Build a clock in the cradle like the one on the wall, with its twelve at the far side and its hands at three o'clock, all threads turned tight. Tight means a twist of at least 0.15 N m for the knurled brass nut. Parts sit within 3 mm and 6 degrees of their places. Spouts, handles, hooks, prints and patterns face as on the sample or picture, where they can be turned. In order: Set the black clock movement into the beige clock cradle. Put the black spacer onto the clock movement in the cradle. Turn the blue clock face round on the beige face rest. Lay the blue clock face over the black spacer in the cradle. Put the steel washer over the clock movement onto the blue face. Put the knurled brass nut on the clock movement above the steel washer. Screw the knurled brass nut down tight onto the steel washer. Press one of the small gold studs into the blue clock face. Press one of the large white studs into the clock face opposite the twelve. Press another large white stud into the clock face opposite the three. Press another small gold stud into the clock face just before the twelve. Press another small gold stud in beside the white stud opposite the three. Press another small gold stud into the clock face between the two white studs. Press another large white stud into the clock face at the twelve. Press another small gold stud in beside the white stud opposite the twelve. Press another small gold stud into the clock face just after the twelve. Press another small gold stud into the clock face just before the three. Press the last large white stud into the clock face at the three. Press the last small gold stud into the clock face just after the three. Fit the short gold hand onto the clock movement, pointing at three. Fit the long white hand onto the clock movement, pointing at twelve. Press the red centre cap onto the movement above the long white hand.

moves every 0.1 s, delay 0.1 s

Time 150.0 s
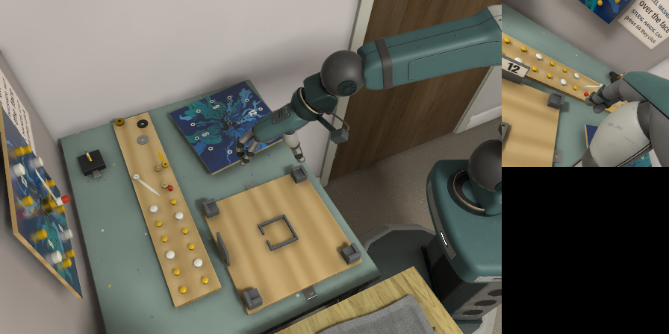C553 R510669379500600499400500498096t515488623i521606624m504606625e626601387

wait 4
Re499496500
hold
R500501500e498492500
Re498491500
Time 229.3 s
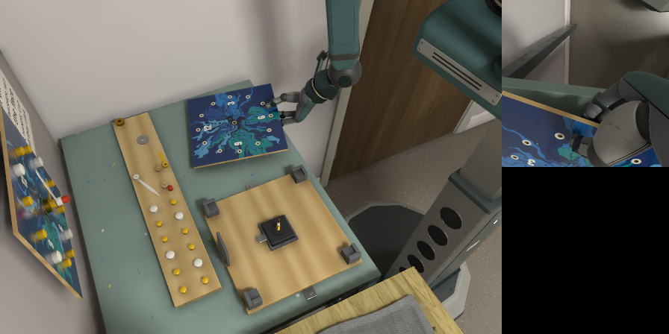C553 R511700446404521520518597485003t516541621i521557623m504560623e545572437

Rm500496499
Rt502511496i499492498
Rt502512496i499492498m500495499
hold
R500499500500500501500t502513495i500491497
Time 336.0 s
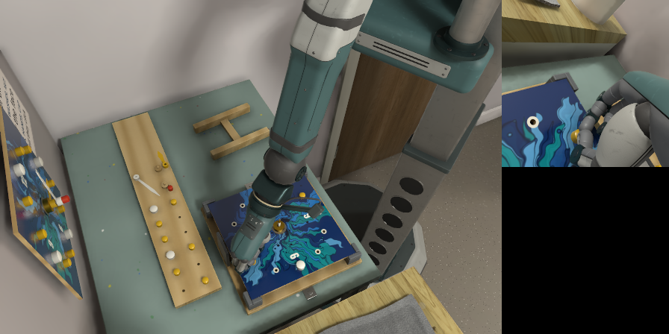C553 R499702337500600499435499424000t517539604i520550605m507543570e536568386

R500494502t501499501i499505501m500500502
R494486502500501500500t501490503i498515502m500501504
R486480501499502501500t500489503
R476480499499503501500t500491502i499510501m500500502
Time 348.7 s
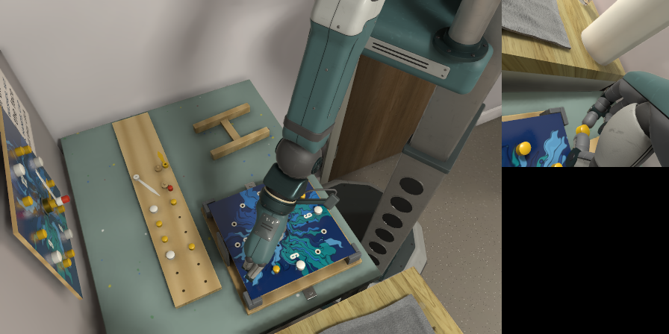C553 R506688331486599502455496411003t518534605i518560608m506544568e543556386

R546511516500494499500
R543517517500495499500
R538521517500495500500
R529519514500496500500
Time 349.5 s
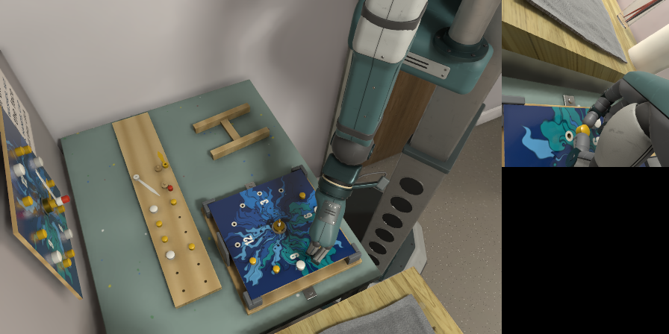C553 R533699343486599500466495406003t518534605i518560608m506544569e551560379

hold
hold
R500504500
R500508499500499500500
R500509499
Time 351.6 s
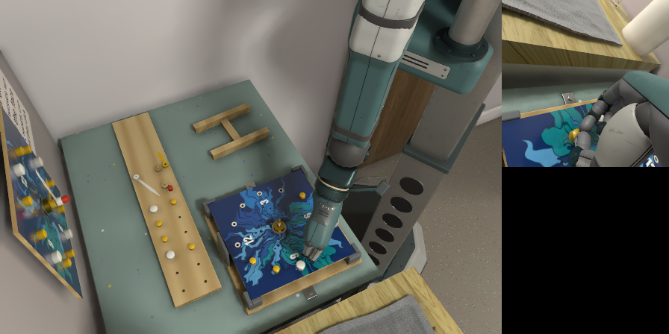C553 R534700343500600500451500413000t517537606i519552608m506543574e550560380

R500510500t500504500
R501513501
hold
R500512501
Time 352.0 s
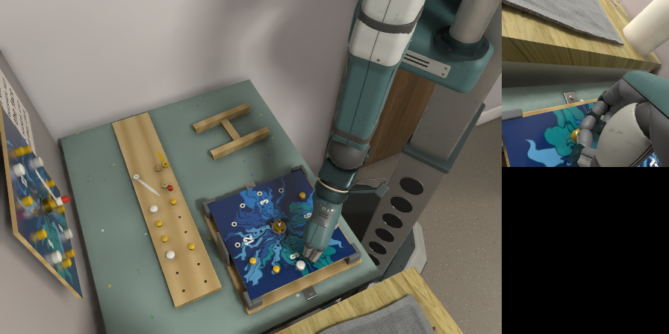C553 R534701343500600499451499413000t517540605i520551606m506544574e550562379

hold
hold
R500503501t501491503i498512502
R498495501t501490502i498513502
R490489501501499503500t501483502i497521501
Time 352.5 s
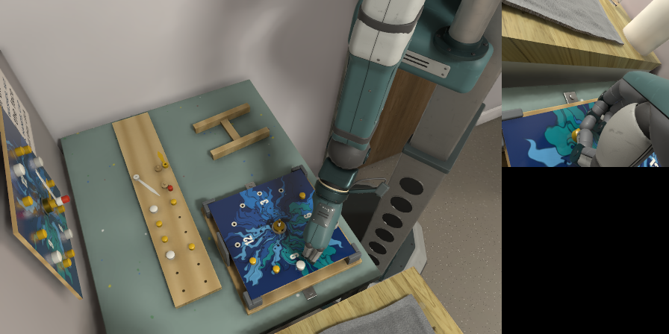C553 R534701343500600499451500413000t517540605i519553606m506544574e550561379

R480486502501497506500t500488501i499510500
R468485502501496508500t499496500i499503500
R458485500501496510500i500497500
R453487500502496511500
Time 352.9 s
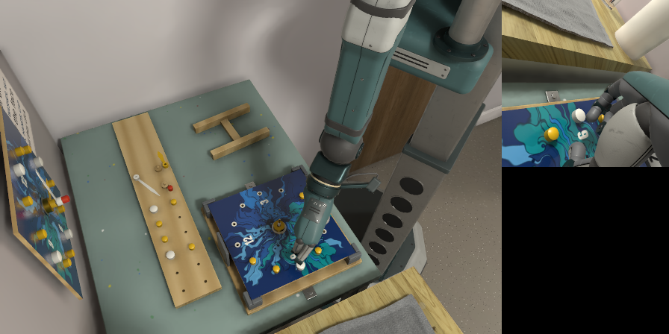C553 R526696343493600501454497411018t518524607i517570608m506544574e547557382

R451489502502496511500
R450491503503496511500
R450493502503496512500
R450496502503496512500
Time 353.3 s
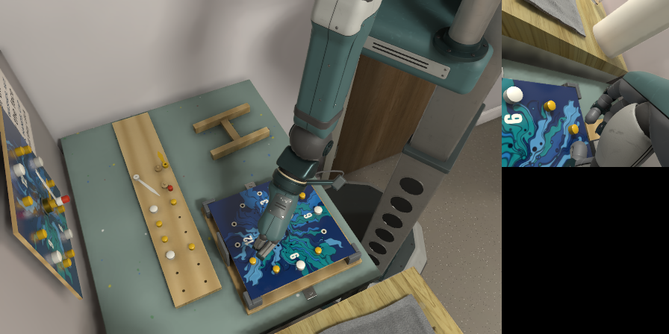C553 R504691343477597503460493408015t517526607i517568608m506544574e540556388

R450499502504496512500
R451502502505495512500
R452505502505495512500
R452511502505496512500
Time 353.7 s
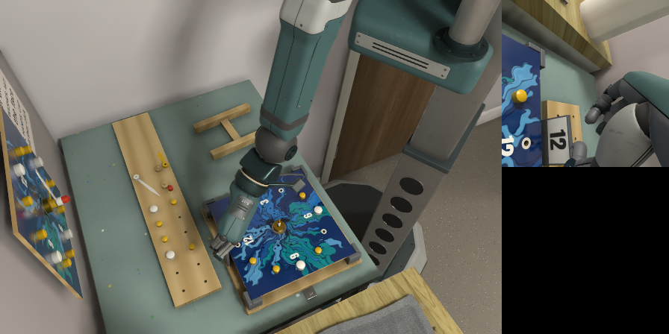C553 R482690343460591506468492406015t517526607i517568608m506544574e533561392

R453516502505496511500
R458522501505495511500
R465527501505496510500
R476527501503497507500
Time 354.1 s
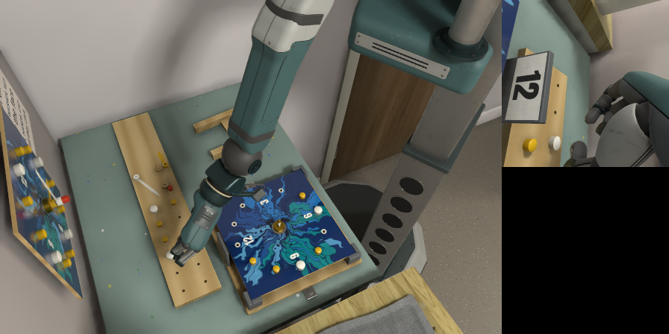C553 R462697343445583509476495403015t517526607i517568608m506544574e526575395

R486522501502498505500
R495512500
hold
R501500500
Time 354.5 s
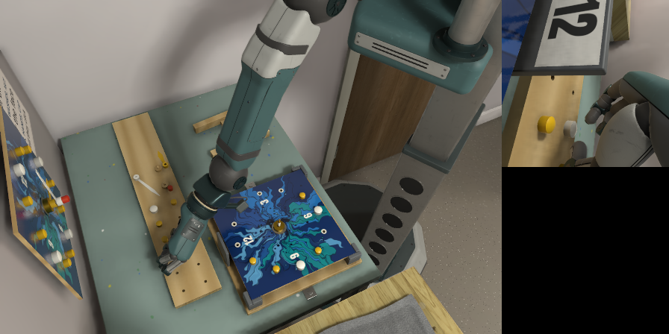C553 R454706344438578510480497402015t517526607i517568608m506544574e524587396

hold
R500501500
R500504500
R500507500t500503500i500498500
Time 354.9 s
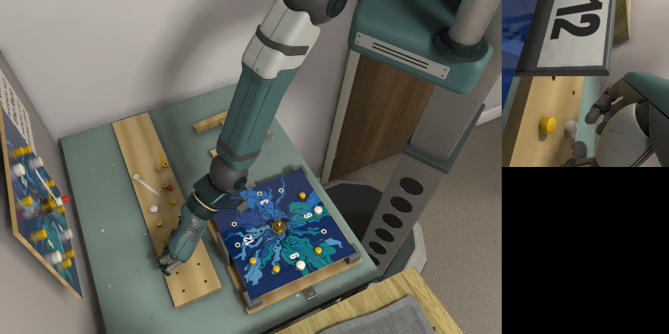C553 R454706344438578510480497402015t517526607i517568608m506544574e524587396

R500508500t500501499i500498499
R500507500t500503500i500498500
R501504500t500500499i500498499
R501502500t501503499i501496499m500500498
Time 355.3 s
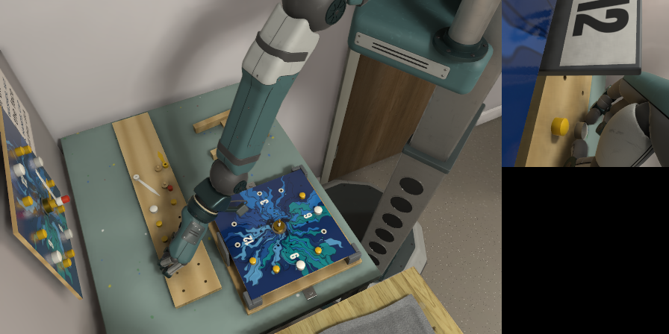C553 R454709343438578510480497402012t517528606i517566607m506544574e524591396

Rt501505498i501494498m500500497
Rt501503499i500497499m500500497
Rt501504499i500496499m500500497
Rm500500497
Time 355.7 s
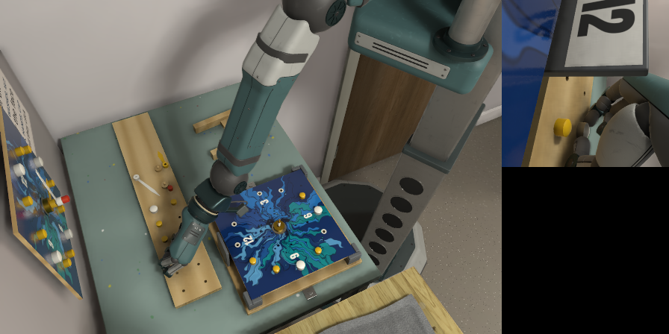C553 R454709343438578510480496402007t517531605i518562606m506544571e524591396

Rt501504500i500496500m500500497
Rm500500497
Rt502504499i501495499m500500497
Rt501505499m500500497
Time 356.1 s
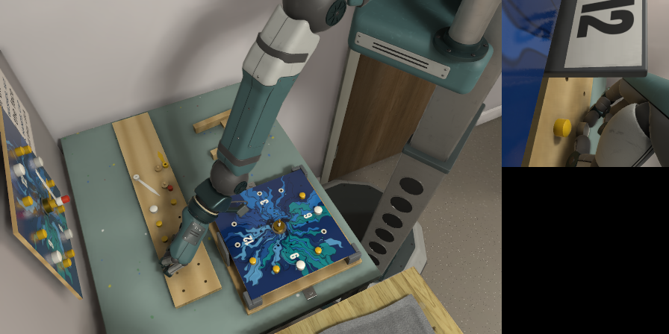C553 R454709343438578510480496402005t517532605i518561607m506544568e524591396

Rt501504499m500500497
R500500500t501503499i501496499
R500497501t501502499i500497499m500501498
R499491501m500501500
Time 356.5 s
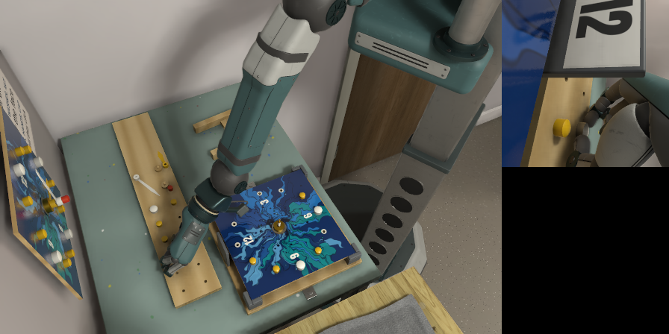C553 R454709343438578510480496402004t517533606i518561607m506544564e524591396

R500484500t500501500i500498499m500500502
R504480501m500500503
R509476501500499500500m500500503
R520473502500498500500m500500502
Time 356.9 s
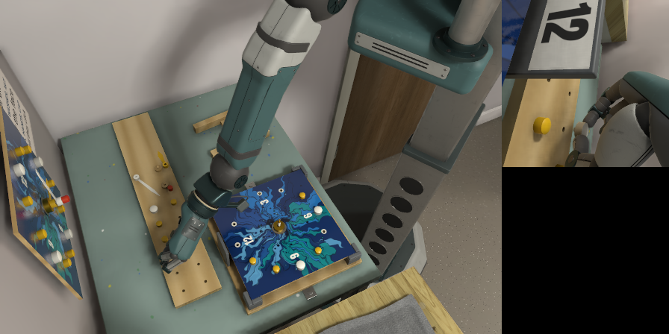C553 R455703344438578510480496402005t518532606i518561608m506544565e524584396

R532472503500497500500t500501499
R541475504500496500500m500500501
R545481504500495500500m500500501
R546490504501495500500
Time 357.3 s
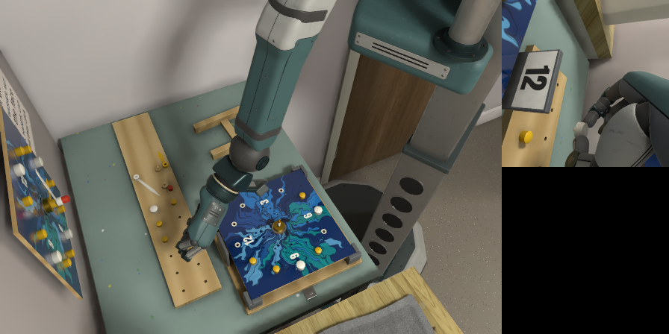C553 R467692345438578507484496401005t518532606i518561608m506544567e528569394

R544498504501495500500
R536508503500496500500
R527516502500497500500m500500501
R516521501500498500500t499501499
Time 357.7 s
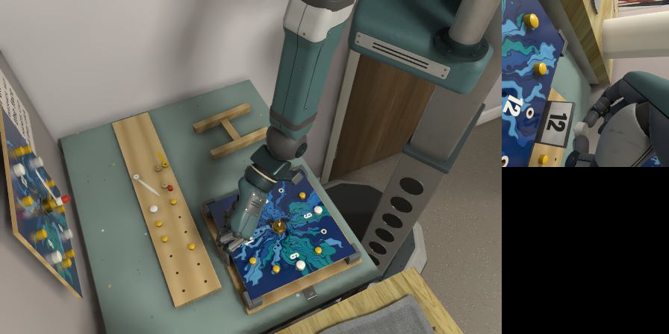C553 R486690346437578502492496400005t518532606i518561608m506544568e534563391

R509520500
R504513500
hold
hold
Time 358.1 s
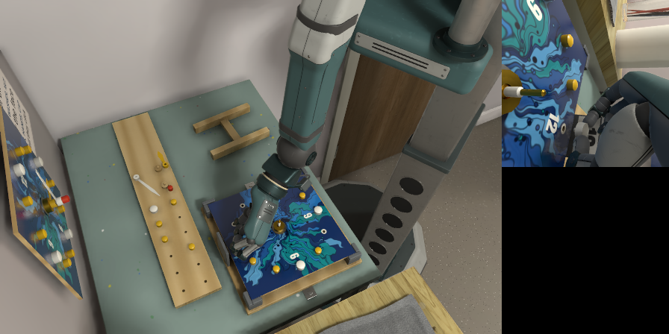C553 R490698347437578501494496400005t517532606i518561608m506544569e534569388

hold
R500504500
R500508501
R500508501
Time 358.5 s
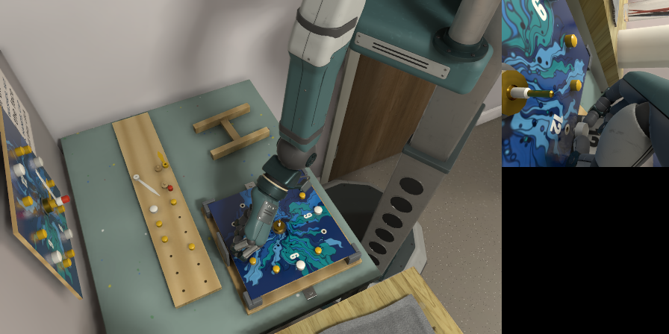C553 R490699347437578501494496400005t517532606i518561608m506544569e534570388

R500507500
Ri500499500
Rt500499500i500501500
Rt500496500i500503500
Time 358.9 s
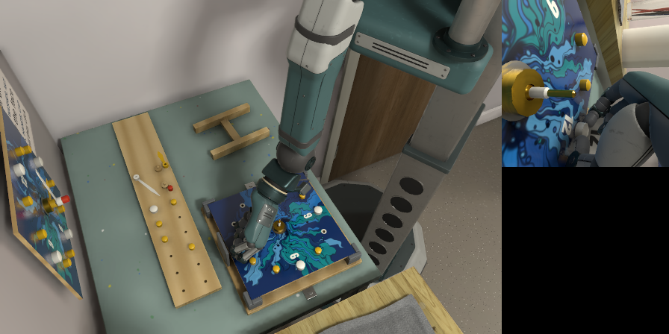C553 R490702347437578501494496400005t517532606i518562608m506544569e533573388

R500497500
R500494500t500498500
R500492500501500500500t501505500i500495500m500499506
R500493500502500498500t501505500i500495500
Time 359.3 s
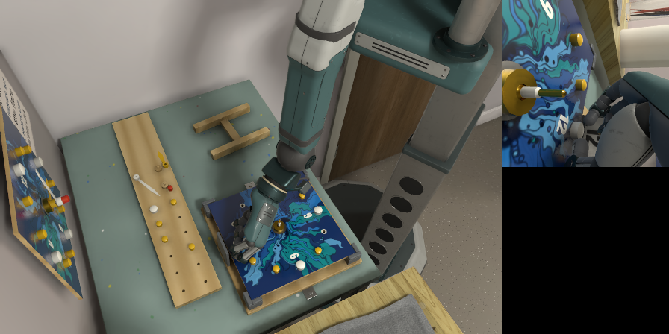C553 R490700347437578501494496400010t517529606i518564608m506544569e533572388

R499496499503500497500i501495500
R499498499503500498500t500502500i501495500
Rt500502500i501495500
Rt500502500i500495500
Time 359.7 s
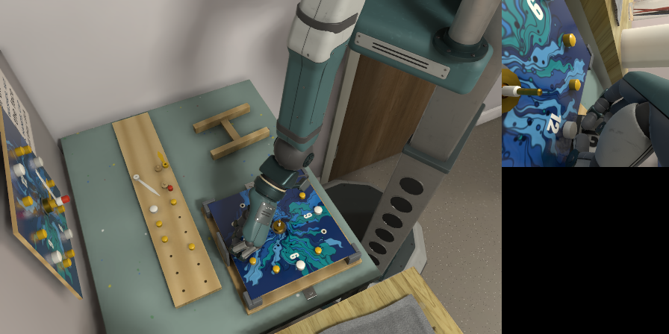C553 R490698347440580504494500400001t518534606i519557608m506543574e534568388

Rt500503500i500495500
Rt500503500
Rt500503500
R500502500t500503500
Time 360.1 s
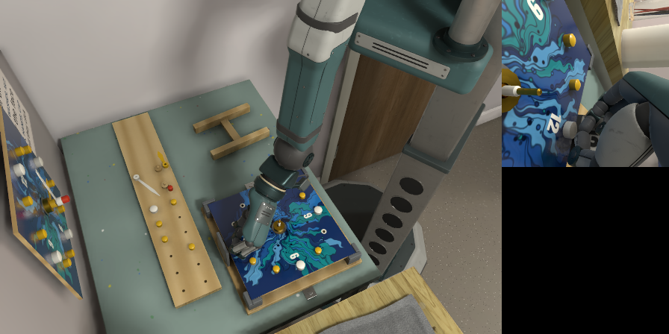C553 R490698347440580504494500400000t518537606i519552608m507543575e534568388

R500506500t500504500
R500509500t500504500
R501511501t500500499
R501512501t501502498i501496498m500500498
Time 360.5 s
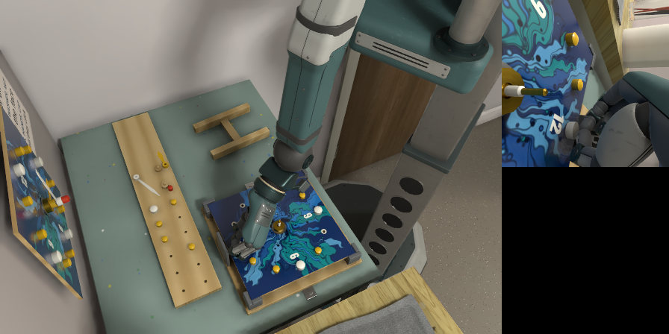C553 R490700346439579503494499400000t517540606i519552607m507543575e534570388

Rt501505497i501494497m500500497
R502511502501500499500t501508496i501493497m500500497
Rt502508497m500500497
Rm500500497
